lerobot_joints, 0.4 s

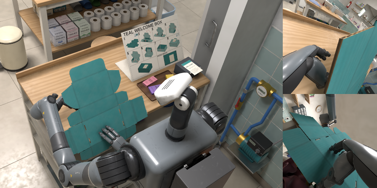R joints 3 26 -64 80 -112 -58 120, 440 9 -24, 90 7 -43, 39 36 85, 96, tips 17 -11 122, 29 106 123, 6 108 124, -18 107 121. L joints 30 19 -6 78 78 -77 26, 618 76 117, -41 -83 -38, -91 32 27, 96, tips 16 11 122, 29 -107 123, 6 -107 125, -18 -107 121. Torso joints 746. Base. Camera -357 536 1357, 51 -45 -73, -57 -81 10
{"right_j1.pos": 2.5, "right_j2.pos": 26.3, "right_j3.pos": -63.6, "right_j4.pos": 80.3, "right_j5.pos": -112.2, "right_j6.pos": -57.6, "right_j7.pos": 119.7, "right_grip.pos": 100, "right_thumb_x.pos": 17.5, "right_thumb_y.pos": -10.8, "right_thumb_z.pos": 122.2, "right_index_x.pos": 29.1, "right_index_y.pos": 106.4, "right_index_z.pos": 123.3, "right_middle_x.pos": 5.6, "right_middle_y.pos": 108.2, "right_middle_z.pos": 123.7, "right_ring_x.pos": -18.0, "right_ring_y.pos": 106.9, "right_ring_z.pos": 121.1, "left_j1.pos": 30.0, "left_j2.pos": 19.1, "left_j3.pos": -5.8, "left_j4.pos": 78.4, "left_j5.pos": 78.1, "left_j6.pos": -76.5, "left_j7.pos": 25.6, "left_grip.pos": 100, "left_thumb_x.pos": 15.9, "left_thumb_y.pos": 11.2, "left_thumb_z.pos": 122.3, "left_index_x.pos": 29.1, "left_index_y.pos": -106.6, "left_index_z.pos": 123.2, "left_middle_x.pos": 5.6, "left_middle_y.pos": -106.9, "left_middle_z.pos": 124.6, "left_ring_x.pos": -18.0, "left_ring_y.pos": -107.0, "left_ring_z.pos": 121.0, "t1.pos": 745.6, "forward.pos": 0.0, "left.pos": 0.0, "turn_left.pos": 0.0}

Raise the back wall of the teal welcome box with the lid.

{"right_j1.pos": -5.0, "right_j2.pos": 26.6, "right_j3.pos": -57.4, "right_j4.pos": 93.7, "right_j5.pos": -92.6, "right_j6.pos": -41.3, "right_j7.pos": 100.8, "right_grip.pos": 100, "right_thumb_x.pos": 16.5, "right_thumb_y.pos": -12.4, "right_thumb_z.pos": 121.7, "right_index_x.pos": 29.1, "right_index_y.pos": 105.9, "right_index_z.pos": 123.5, "right_middle_x.pos": 5.6, "right_middle_y.pos": 101.7, "right_middle_z.pos": 125.4, "right_ring_x.pos": -18.0, "right_ring_y.pos": 106.8, "right_ring_z.pos": 121.1, "left_j1.pos": 27.8, "left_j2.pos": 18.8, "left_j3.pos": -5.5, "left_j4.pos": 81.5, "left_j5.pos": 75.5, "left_j6.pos": -71.1, "left_j7.pos": 20.0, "left_grip.pos": 100, "left_thumb_x.pos": 17.7, "left_thumb_y.pos": 13.9, "left_thumb_z.pos": 121.7, "left_index_x.pos": 28.9, "left_index_y.pos": -107.2, "left_index_z.pos": 123.1, "left_middle_x.pos": 5.6, "left_middle_y.pos": -106.8, "left_middle_z.pos": 124.6, "left_ring_x.pos": -18.0, "left_ring_y.pos": -107.0, "left_ring_z.pos": 121.0, "t1.pos": 745.3, "forward.pos": 0.1, "left.pos": 0.0, "turn_left.pos": 0.0}
